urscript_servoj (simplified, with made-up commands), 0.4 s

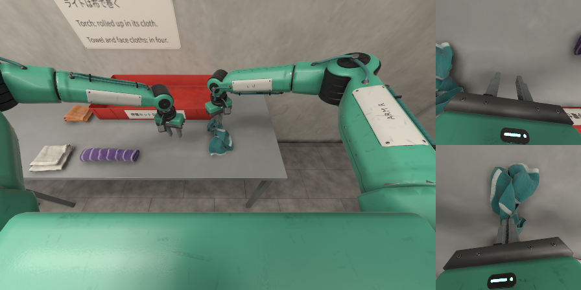R joints 93 13 -109 80 -83 73 -145, 632 -3 105, -1 0 -100, -52 86 1, 3. L joints 102 39 -122 105 93 -64 54, 562 202 91, 0 0 -100, 16 99 0, 35. Torso joints 648. Base. Head 0 55. Camera 129 1 627, 57 0 -82, 0 -100 0
right: servoj([1.6270, 0.2205, -1.8985, 1.3948, -1.4543, 1.2671, -2.5364])
right: rq_move(247)
left: servoj([1.7806, 0.6767, -2.1342, 1.8345, 1.6171, -1.1172, 0.9445])
left: rq_move(173)
set_torso([0.648])
set_base([0.000, 0.000, 0.0000])
set_head([-0.0002, 0.9597])

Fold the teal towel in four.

right: servoj([1.6308, 0.2417, -1.8914, 1.3661, -1.4425, 1.2830, -2.6557])
left: servoj([1.7544, 0.5808, -2.1249, 1.8355, 1.5976, -1.0983, 1.1231])
set_torso([0.646])
set_base([0.000, 0.000, -0.0003])
